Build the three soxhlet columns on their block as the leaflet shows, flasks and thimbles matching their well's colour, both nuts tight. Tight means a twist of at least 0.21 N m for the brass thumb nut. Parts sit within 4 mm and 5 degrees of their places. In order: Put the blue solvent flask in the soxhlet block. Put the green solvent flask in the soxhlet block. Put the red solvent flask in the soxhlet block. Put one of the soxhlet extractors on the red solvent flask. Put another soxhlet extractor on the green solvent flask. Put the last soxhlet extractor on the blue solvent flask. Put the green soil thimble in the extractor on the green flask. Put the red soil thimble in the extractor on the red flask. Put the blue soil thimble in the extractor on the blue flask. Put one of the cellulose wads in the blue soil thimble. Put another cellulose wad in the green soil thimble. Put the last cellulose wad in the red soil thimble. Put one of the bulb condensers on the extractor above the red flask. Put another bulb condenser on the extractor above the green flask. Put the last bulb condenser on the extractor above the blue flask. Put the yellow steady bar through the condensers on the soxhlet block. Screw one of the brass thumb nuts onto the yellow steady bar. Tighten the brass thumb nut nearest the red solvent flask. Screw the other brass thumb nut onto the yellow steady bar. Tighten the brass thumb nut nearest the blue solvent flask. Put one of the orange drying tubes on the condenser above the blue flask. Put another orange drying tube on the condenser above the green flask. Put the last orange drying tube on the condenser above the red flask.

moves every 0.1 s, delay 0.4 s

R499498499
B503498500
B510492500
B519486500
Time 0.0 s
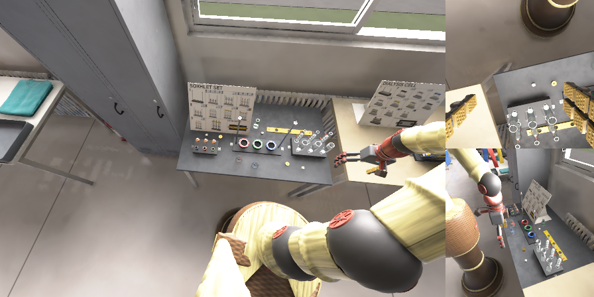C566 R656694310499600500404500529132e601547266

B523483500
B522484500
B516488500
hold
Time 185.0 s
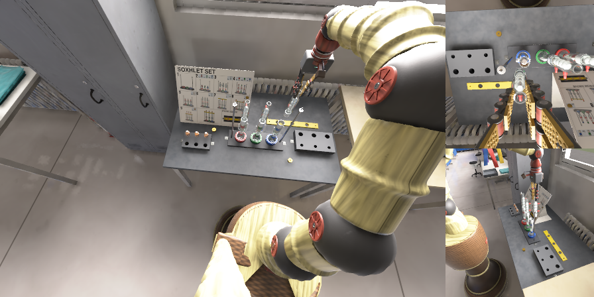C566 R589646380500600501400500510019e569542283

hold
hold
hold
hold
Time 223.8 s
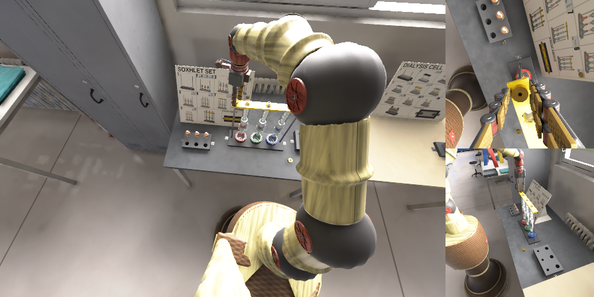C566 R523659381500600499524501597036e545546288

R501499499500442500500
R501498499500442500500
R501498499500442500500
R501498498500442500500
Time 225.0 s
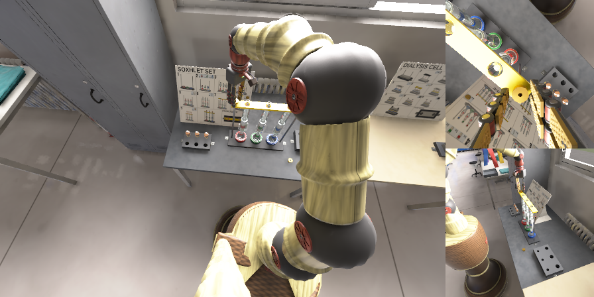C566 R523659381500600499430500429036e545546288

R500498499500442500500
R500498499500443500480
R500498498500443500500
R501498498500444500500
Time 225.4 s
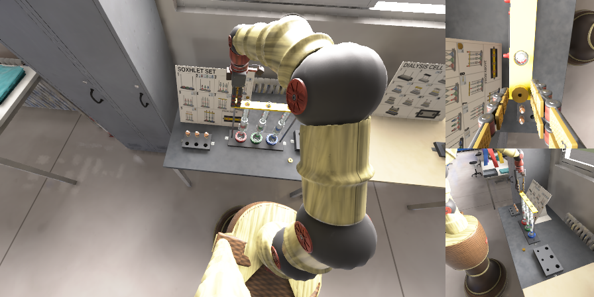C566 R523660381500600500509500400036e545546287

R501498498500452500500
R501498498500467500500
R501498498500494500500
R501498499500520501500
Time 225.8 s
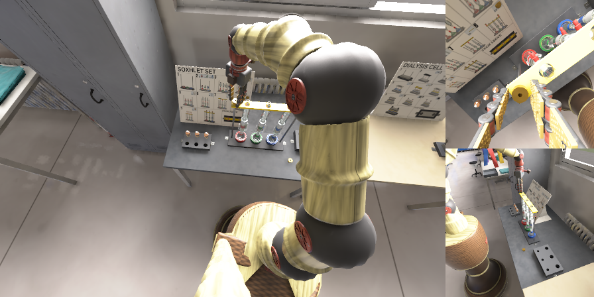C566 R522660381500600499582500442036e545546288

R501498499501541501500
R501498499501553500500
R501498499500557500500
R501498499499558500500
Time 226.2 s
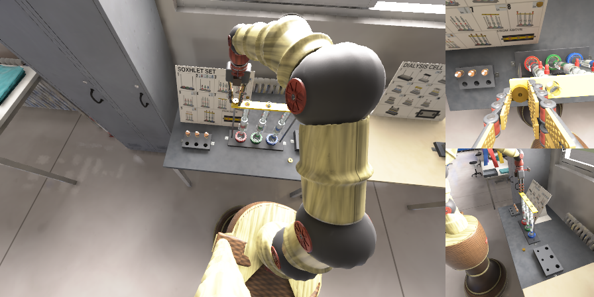C566 R522660381500600499599500484026e545546288

R501498499500559500500
R501498498500558500500
R501498498500558500500
R501498498500558500500
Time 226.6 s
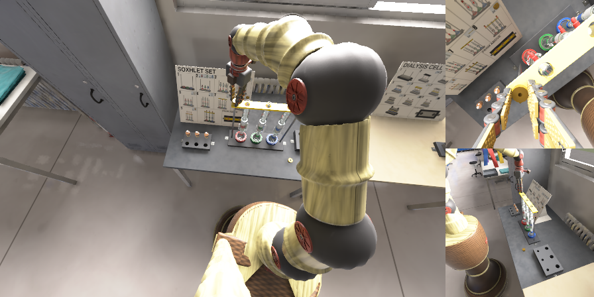C566 R523660381500600500565500424025e545546288

R501498498500558500500
R501498498500558500500
R501498498500558500500
R501498498500558500500
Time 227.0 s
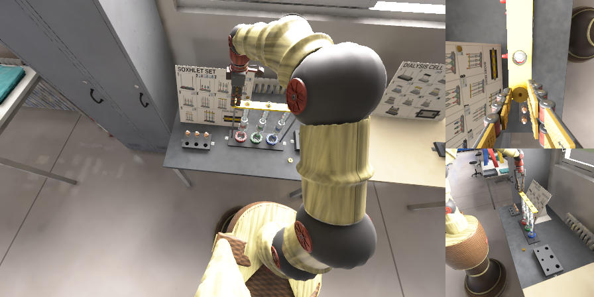C566 R523660381500600500483500401025e545546288

R501498498500558501500
R501498498500558501500
R501498498500558500500
R501498498500559500500
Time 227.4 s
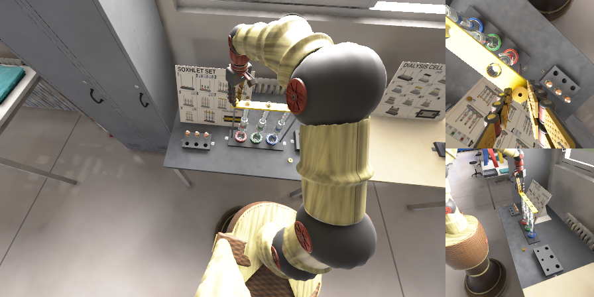C566 R523660381500600500414500449025e545546288

R501498498500559500500
R501498498500558500500
R501498498500558500500
R501498498500558500500
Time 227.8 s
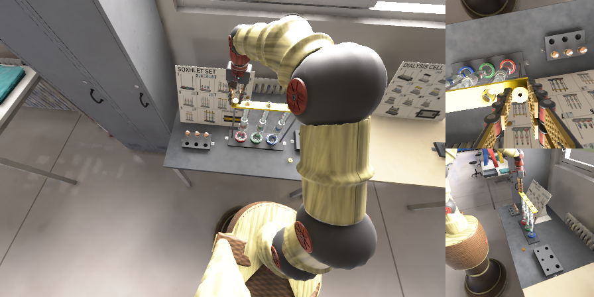C566 R523660381500600500405500533025e545546288

R501498498500558500500
R501498498500558500500
R501498498500558500500
R501498499500556500500
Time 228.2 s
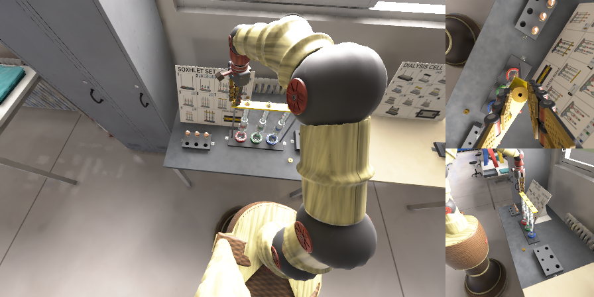C566 R523660381500600499464501593025e545546287

R501498499500547500500
R501498499500536500500
R501498498500520500500
hold
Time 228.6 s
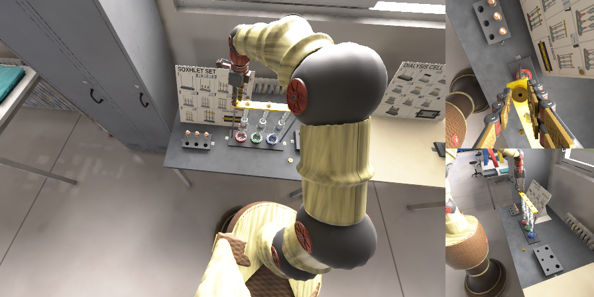C566 R523660381500600499548501588025e545546287

hold
R501498498500487500515
R501498498500472500511
R501498498500457500500
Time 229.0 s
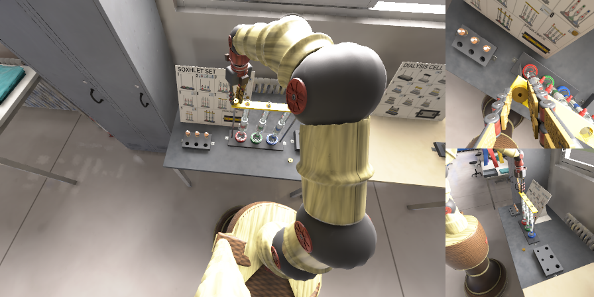C566 R523660381500600499586500550025e545546288

R501498498500447500500
R501498499500442500500
R501498499500442500500
R501499499500442500500
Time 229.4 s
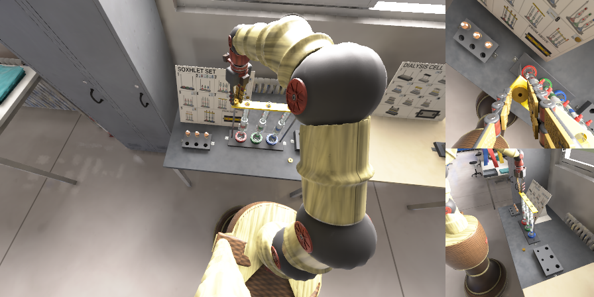C566 R523660381500600499575500566025e545546287

R501499499500442500500
R501498498500442500500
R501497498500442500500
R501498499500442500500
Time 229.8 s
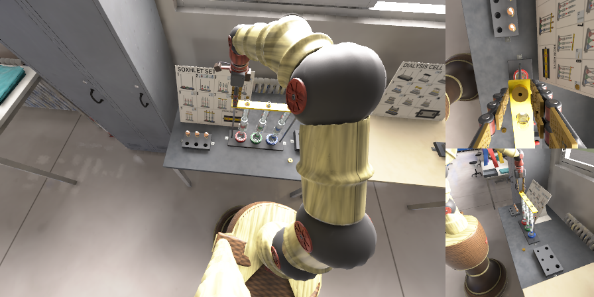C566 R523660381500600499503501600036e545546288

R501498499500442500500
R500498499500442500500
R500498499500442500500
R501499499500442500500
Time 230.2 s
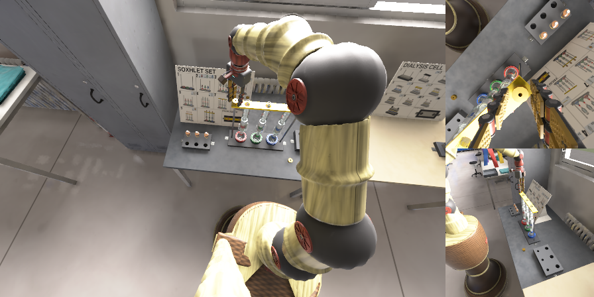C566 R523660381500600500425501567036e545546288

R501499499500442500500
R501498499500442500500
R500498498500442500500
R500498498500442500500
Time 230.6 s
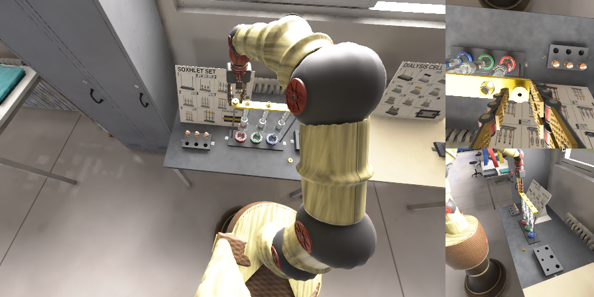C566 R523660381500600500401500486036e545546288

R500498498500442500500
R501498499500442500500
R501498499500442500500
R501498499500442500500
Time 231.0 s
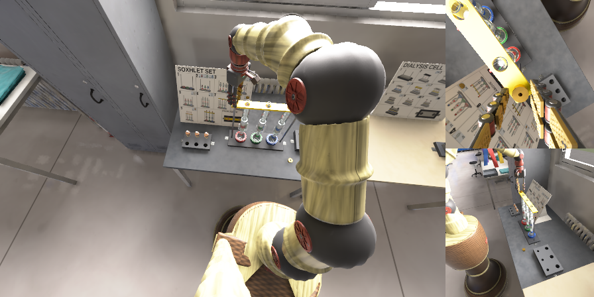C566 R523660381500600499447500415036e545546288

R500498498501442500480
R500498498501442501500
R500498497500444500500
R501498498500453500500
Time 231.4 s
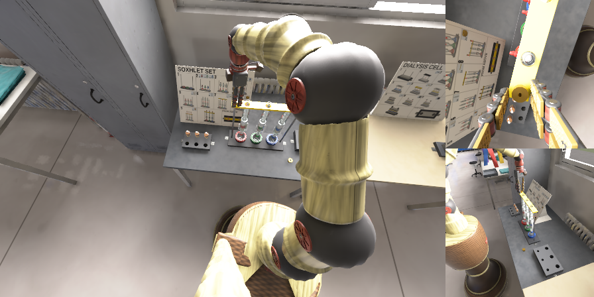C566 R523660381500600499530499405036e545546288

R501499499500467500500
R501498499500493500500
R500498499500520500500
R500498499500541500500
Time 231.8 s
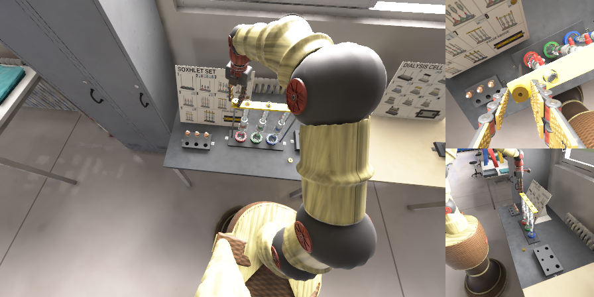C566 R522660381500600500592500461036e545546288

R500498499500553500500
R500498499500558500500
R500498499501559500500
R501498499501559500500
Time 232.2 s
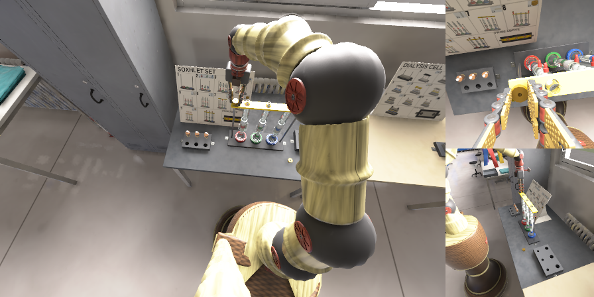C566 R522660381500600499597500474025e545546288

R501498499500559500500
R501498499500558501500
R501498499500558501500
R501498499500558500500
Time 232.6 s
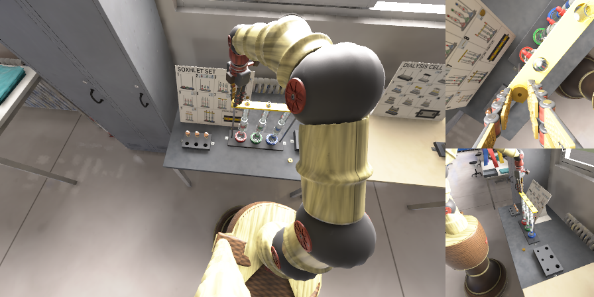C566 R522660381500600499547499412025e545546288

R501498499500558500500
R501498499500558500500
R501498498501558500500
R501498498501558500500
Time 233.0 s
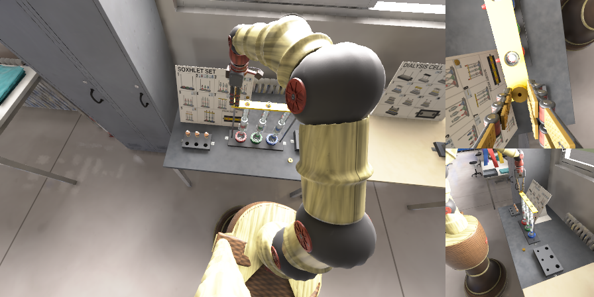C566 R522660381500600499462499407025e545546288

R501498498500558500500
R501498498500559500500
R501498498500559500500
R501498498500558500500
